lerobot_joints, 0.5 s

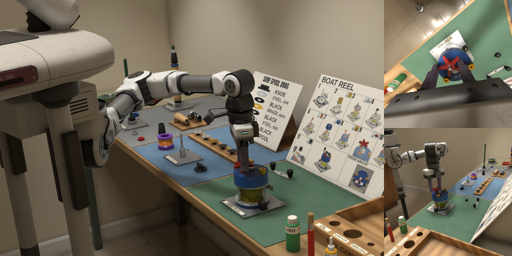R joints -36 97 78 119 78 97 131, 614 -173 132, 0 0 -100, 59 81 0, 47. Torso joints 594. Camera -443 -1269 744, 60 74 -31, 76 -65 -8
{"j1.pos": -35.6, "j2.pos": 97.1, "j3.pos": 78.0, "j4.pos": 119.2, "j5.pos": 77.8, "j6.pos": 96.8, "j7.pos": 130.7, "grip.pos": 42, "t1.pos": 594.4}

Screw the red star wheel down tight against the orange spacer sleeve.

{"j1.pos": -35.5, "j2.pos": 95.1, "j3.pos": 76.8, "j4.pos": 119.7, "j5.pos": 78.9, "j6.pos": 98.9, "j7.pos": 160.2, "grip.pos": 65, "t1.pos": 594.8}
